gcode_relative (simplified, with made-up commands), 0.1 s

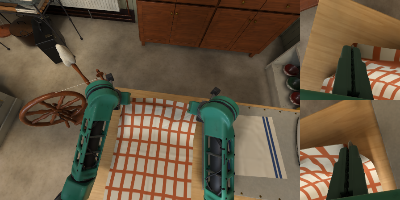R 476 -169 992, 35 0 -94, -9 -100 -3, 2. L 475 171 994, 36 0 -93, 10 -99 4, 1. Base. Camera 255 9 1598, 36 5 -93, 15 -99 0

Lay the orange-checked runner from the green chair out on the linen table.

T1 G91 G1 X7.4 Y0.3 Z-19.5 A0.2 B2.2 C0.0 S0.0
T2 G91 G1 X7.1 Y0.4 Z-19.2 A0.2 B2.1 C0.4 S0.0
